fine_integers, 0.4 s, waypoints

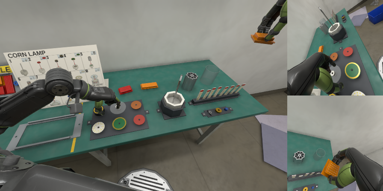R 577 -304 373, 0 1 -100, 99 -16 0, 39, tips 15 20 124, 24 74 125, 6 74 125, -10 43 56, -22 41 51. L 346 221 98, -1 0 -100, -68 73 1, 36, tips 15 -12 124, 15 -81 126, 6 -44 74, -10 -40 66, -21 -39 60. Base. Head 12 48. Camera 99 14 509, 65 14 -74, 21 -98 0
57730,-30424,37309,-23910,-20263,-132,3900,1509,1966,12434,2381,7372,12529,643,7362,12507,-991,4295,5613,-2173,4142,5074,34570,22090,9832,11433,-29162,-79,3572,1486,-1173,12440,1518,-8120,12570,614,-4370,7397,-983,-4048,6603,-2141,-3870,5977,0,0,0,2102,8388

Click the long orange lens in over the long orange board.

57747,-30312,37336,-23933,-20277,-86,2402,1652,3672,12116,2238,6510,12334,564,6486,12208,-1003,4318,5607,-2097,4059,5141,34577,22146,9819,11437,-29159,-43,3563,1497,-1183,12443,1516,-8107,12571,616,-4382,7405,-986,-4046,6570,-2119,-3866,5984,-730,-2971,-1091,2110,8386
